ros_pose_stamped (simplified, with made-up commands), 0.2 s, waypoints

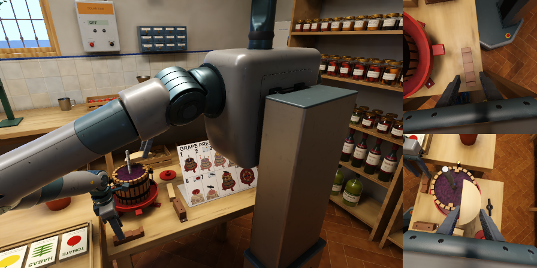R 585 179 1001, 6 38 -92, 99 -17 -1, 55. L 349 388 819, -2 -17 -99, -99 15 0, 54. Base. Camera -385 484 1528, 76 -51 -40, -56 -83 -1
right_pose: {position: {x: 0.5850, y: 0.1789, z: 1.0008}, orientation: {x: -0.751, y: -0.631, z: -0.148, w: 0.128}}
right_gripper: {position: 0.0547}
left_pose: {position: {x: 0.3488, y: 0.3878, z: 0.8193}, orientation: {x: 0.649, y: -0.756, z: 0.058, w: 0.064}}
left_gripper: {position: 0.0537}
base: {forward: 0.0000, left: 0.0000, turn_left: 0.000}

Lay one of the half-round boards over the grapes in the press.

right_pose: {position: {x: 0.5786, y: 0.2287, z: 0.9928}, orientation: {x: -0.749, y: -0.635, z: -0.145, w: 0.123}}
right_gripper: {position: 0.0452}
left_pose: {position: {x: 0.3487, y: 0.3880, z: 0.8193}, orientation: {x: 0.649, y: -0.756, z: 0.058, w: 0.064}}
base: {forward: 0.0001, left: 0.0000, turn_left: 0.000}
